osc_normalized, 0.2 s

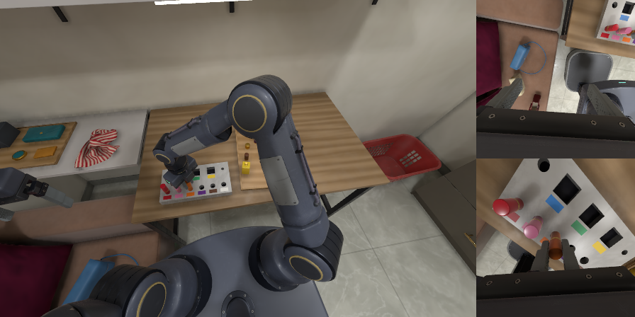R 386 101 82, 0 0 -100, 68 -73 0, 20. L 271 385 322, 0 0 -100, 0 -100 0, 110. Camera 41 -15 704, 55 -14 -83, -24 -97 0

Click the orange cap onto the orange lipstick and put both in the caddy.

[-0.005, 0.001, -0.046, 0.000, 0.000, 0.000, 1.00, 0.000, 0.000, 0.000, 0.000, 0.000, 0.000, -1.00]
